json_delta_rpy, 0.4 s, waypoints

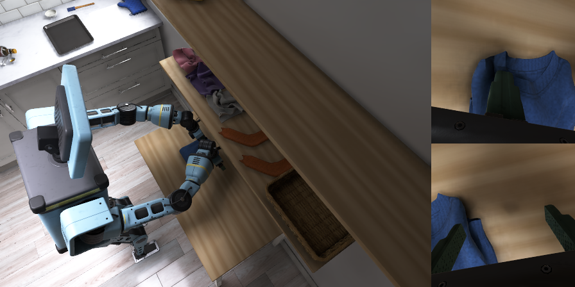R 648 -118 860, 27 -3 -96, 0 -100 3, 100. L 662 54 820, 29 -33 -90, -11 -94 31, 0. Base. Camera 287 -699 2236, 26 43 -87, 85 -53 -1

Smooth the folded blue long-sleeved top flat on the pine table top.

{"right": {"position": {"x": 2.5, "y": 1.8, "z": 0.3}}, "left": {"position": {"x": -0.3, "y": 0.0, "z": -2.7}, "rotation": {"roll": 0.0, "pitch": 0.1, "yaw": 0.0}}, "base": {"forward": -0.2, "left": 0.0, "turn_left": 0.0}}
